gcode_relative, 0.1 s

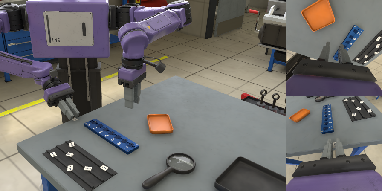R 475 37 18, 67 57 -48, 65 -76 0, 14. L 560 241 110, 0 0 -100, 84 -55 0, 30. Camera 1406 180 564, -89 10 -45, 10 99 3

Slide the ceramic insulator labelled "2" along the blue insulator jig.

T1 G91 G1 X-0.1 Y0.6 Z0.0 A0.3 B0.4 C0.1 S18.5
